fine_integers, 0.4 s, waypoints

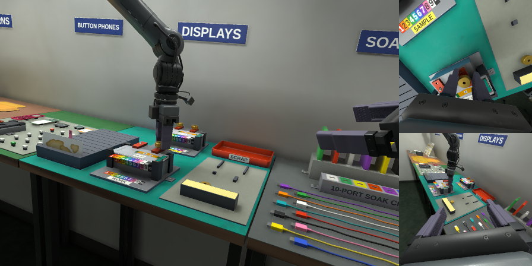R 173 -89 250, 69 68 -26, 72 -58 38, 94. L 409 326 81, 0 0 -100, -68 -73 0, 33. Base. Camera -270 28 316, 93 26 -25, 29 -95 10
17310,-8871,24957,-19328,-13033,-17501,9400,40910,32564,8072,29188,-11523,11,3263,0,0,0

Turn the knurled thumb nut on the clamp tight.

17313,-8880,24967,-19328,-13033,-17501,9400,39704,34346,8163,29196,-11509,7,3263,3,-1,1
